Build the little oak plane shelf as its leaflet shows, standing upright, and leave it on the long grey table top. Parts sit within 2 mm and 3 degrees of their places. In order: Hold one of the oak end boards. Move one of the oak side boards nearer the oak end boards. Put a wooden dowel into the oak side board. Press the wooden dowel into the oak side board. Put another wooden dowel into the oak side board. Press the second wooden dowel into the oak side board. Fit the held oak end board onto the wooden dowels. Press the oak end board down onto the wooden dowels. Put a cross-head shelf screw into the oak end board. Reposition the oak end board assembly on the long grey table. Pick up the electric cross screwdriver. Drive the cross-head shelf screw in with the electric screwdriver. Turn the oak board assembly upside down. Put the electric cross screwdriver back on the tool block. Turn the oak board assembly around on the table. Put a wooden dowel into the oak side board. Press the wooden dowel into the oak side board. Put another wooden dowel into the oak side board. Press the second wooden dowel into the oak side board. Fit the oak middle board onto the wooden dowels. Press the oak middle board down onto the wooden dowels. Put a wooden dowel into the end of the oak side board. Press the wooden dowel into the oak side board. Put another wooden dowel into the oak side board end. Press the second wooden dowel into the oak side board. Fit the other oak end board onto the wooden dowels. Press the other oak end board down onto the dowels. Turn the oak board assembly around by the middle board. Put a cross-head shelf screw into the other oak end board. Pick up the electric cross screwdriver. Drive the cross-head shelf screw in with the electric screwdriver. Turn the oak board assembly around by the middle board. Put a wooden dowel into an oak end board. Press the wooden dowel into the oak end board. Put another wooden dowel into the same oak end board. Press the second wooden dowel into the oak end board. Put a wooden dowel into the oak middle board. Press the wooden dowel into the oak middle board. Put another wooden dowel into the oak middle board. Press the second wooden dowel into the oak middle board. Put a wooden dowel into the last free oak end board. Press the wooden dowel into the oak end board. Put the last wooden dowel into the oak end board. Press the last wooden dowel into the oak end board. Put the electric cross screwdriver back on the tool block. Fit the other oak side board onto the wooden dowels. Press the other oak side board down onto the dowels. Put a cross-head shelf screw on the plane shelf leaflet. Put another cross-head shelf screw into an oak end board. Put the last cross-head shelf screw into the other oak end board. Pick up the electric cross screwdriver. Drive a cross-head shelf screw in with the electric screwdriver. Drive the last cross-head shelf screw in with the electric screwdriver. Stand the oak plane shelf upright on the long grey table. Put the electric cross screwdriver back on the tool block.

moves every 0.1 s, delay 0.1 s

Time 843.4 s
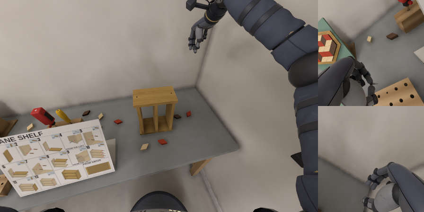C547 R542552391500600500483500598021t516529624i524565625m506565625r490540566l478539559e590533307 L301636279500600500531500405000t517465606i519446608m506457572r490459565l479460558e368576209 E500547

L515463535500512500500
L517464538500513500500
L517464538500513500500
L517464538500513500500
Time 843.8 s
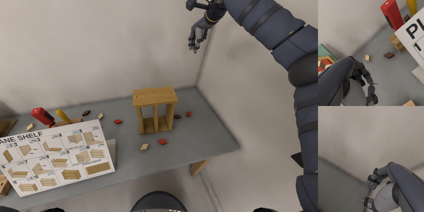C547 R542552391500600500483500598021t516529624i524565625m506565625r490540566l478539559e590533306 L308620294499600500514500401000t517465606i519446608m506457572r490459565l479460558e365569214 E500547

L517464537500512500500
L518464537500512499500
L520465537500512499500
L526468535500511500500i500501499
